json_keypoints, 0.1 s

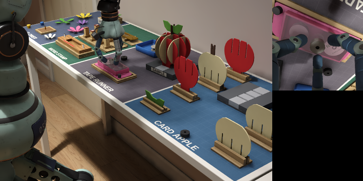R 255 237 53, -1 0 -100, -51 86 0, 38, tips 0 -27 147, 23 14 146, -24 14 147. Base. Camera 418 -1131 613, -5 89 -45, 100 4 -4
{"arm": {"points": [255.7, 237.8, 173.0, 269.7, 212.2, 53.0, 240.2, 262.5, 53.0], "thumb": [0.0, -27.4, 146.7], "index": [23.2, 13.6, 146.3], "middle": [-23.5, 13.7, 147.1]}, "base": [0.0, 0.0, 0.000]}

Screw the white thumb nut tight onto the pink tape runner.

{"arm": {"points": [255.6, 238.2, 173.0, 279.5, 221.2, 53.0, 230.8, 253.7, 53.0], "thumb": [0.0, -28.1, 146.8], "index": [23.2, 13.7, 146.3], "middle": [-23.3, 13.6, 147.1]}, "base": [0.0, 0.1, 0.000]}
